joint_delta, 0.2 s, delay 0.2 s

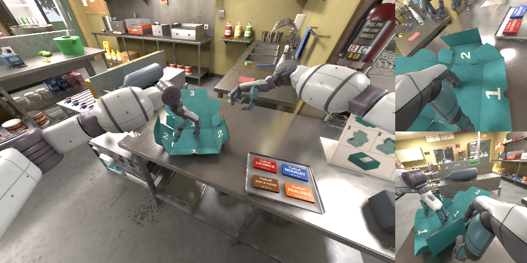R joints 106 47 -83 72 132 -65 -18, 802 -194 169, -43 45 -78, 72 70 1, 25, tips 24 27 133, 25 90 135, 9 54 93. L joints 92 36 -72 95 74 -75 6, 732 55 47, -20 17 -96, -61 75 26, 110, tips 21 7 154, 30 -123 155, 6 -123 155. Torso joints 472. Base. Head 0 42. Camera 203 0 550, 74 0 -67, 0 -100 0

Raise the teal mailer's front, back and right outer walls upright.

R439498517449573555549501t500500500i500500500m500500500 L508488479559429433739501t500501500i500500500m500500500 T501
